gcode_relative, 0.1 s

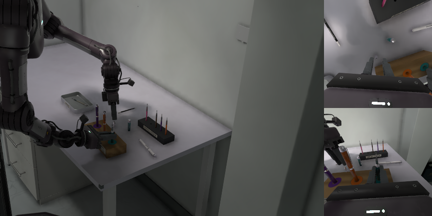R 375 30 74, 92 33 -21, 34 -94 0, 9. L 404 210 61, 7 -13 -99, -4 -99 13, 26. Base. Camera 204 -1387 998, 22 85 -48, 97 -22 6

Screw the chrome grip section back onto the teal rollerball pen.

T1 G91 G1 X0.0 Y0.0 Z0.0 A0.0 B0.0 C0.0 S0.1
T2 G91 G1 X0.0 Y0.2 Z-1.6 A1.9 B1.2 C-1.7 S26.3
